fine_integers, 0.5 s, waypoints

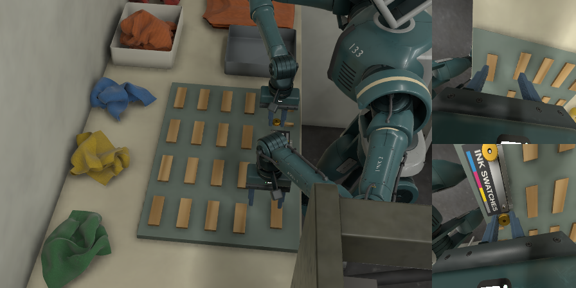R 285 -25 115, -1 -1 -100, 100 -5 -1, 24. L 325 288 124, 0 0 -100, 100 -7 0, 64. Base. Camera 439 1240 1334, 1 -69 -72, -100 -4 2
28514,-2453,11501,22796,21585,-207,2387,32521,28802,12386,-22940,-21448,-55,6405,0,0,0

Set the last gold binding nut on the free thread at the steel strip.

28619,-672,10913,22813,21591,-126,1883,32511,28796,12407,-22946,-21453,-54,6405,-17,-3,-1
